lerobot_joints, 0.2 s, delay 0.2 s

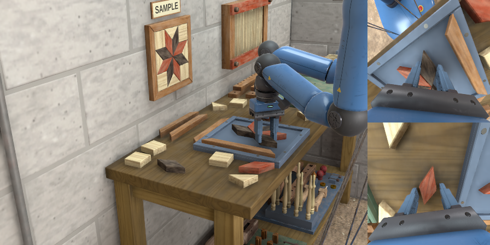R joints -2 4 100 0 -104 -9, 457 -201 25, 0 0 -100, -19 98 0, 54. L joints -31 -3 110 0 -107 -14, 363 44 38, 0 0 -100, 71 70 0, 39. Torso joints 724. Base. Camera -103 1246 580, 50 -79 -36, -85 -52 -4
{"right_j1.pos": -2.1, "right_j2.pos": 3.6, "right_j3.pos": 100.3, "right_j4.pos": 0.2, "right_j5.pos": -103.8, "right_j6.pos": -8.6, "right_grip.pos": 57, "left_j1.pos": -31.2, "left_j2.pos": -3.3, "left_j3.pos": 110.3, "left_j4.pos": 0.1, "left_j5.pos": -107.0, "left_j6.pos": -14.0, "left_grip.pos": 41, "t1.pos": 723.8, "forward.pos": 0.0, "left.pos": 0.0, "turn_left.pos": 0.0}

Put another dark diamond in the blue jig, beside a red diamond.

{"right_j1.pos": -2.1, "right_j2.pos": 3.6, "right_j3.pos": 100.3, "right_j4.pos": 0.2, "right_j5.pos": -103.8, "right_j6.pos": -8.6, "right_grip.pos": 36, "left_j1.pos": -31.2, "left_j2.pos": -3.3, "left_j3.pos": 110.3, "left_j4.pos": 0.1, "left_j5.pos": -106.9, "left_j6.pos": -14.1, "left_grip.pos": 54, "t1.pos": 723.7, "forward.pos": 0.0, "left.pos": 0.0, "turn_left.pos": 0.0}
